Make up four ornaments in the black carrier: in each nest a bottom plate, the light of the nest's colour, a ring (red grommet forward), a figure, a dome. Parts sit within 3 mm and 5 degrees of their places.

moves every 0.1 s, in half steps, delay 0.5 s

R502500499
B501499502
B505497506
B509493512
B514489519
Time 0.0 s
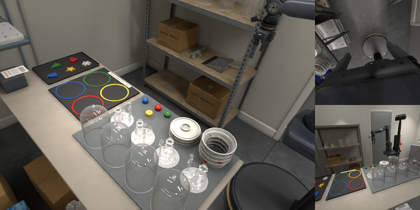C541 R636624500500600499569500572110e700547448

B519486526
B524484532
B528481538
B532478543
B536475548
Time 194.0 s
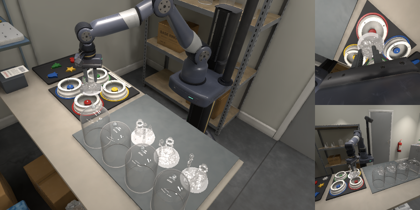C541 R435655463500600500402500481028e510572496

R438516550500436500500
R456522536500450500500
R474524521501464502500
R490512508501480502500
R499502503
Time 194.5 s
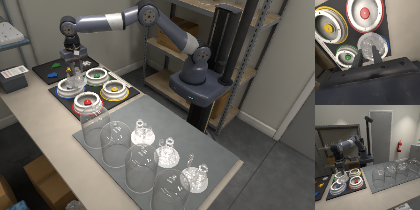C541 R414656478500600500434500425028e496585501

hold
hold
hold
hold
hold
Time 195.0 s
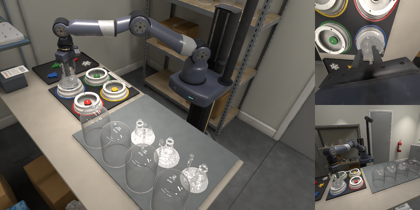C541 R405661485500600500464500407028e487598503

R504496500
hold
hold
hold
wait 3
R501500502
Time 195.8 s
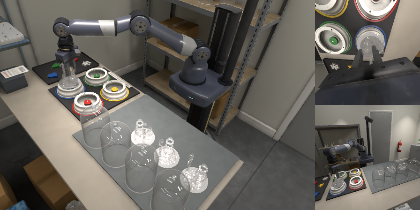C541 R405661484500600500464500407028e488597503

R497502503
R497504503
R499506503
R501508502
R503510501
R503506501
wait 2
R503502501500500500524
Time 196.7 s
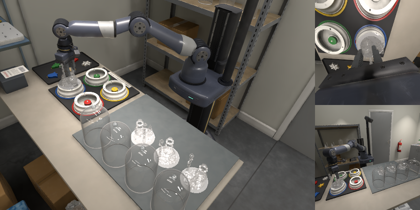C541 R405662485500600500464500407028e487599503

hold
hold
hold
hold
hold
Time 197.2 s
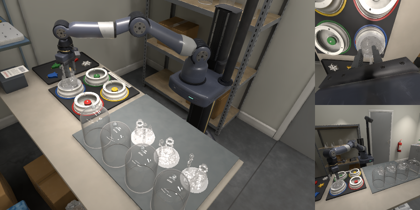C541 R405664485500600500464500407028e487599504

R503492501
R503480501
R501466502
R503452501
R507448497
R525450482500504500500
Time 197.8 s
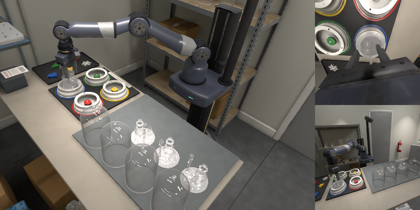C541 R405664485500600500464500407052e487599504

R548462464500506500500
R575476443500508500500
R593488430500508500500
R599496423500508500500
R602502425500510500500
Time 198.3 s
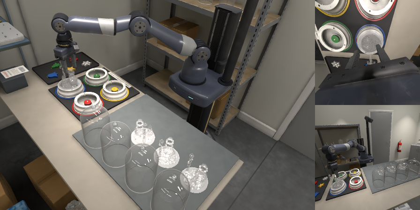C541 R405655485500600500464500407052e487598504

R602506425500510500500
R602508425500510500500
R600508425500510500500
R600508425497508499500
R602510425497508499500
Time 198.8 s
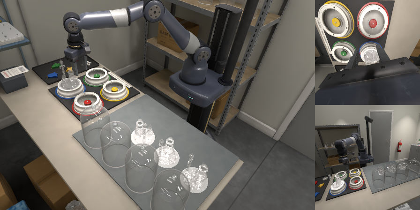C541 R428650467500600500456500410052e507574497

R602510425499510498500
R599512423500510500500
R599514423500510500500
R600516425499508498500
R597520429499508498500
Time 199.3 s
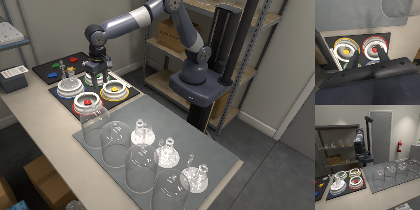C541 R455653447500600500448500414052e523564490

R591526431499510498500
R580530439498508501500
R555532460498506501500
R531528480
R510518494
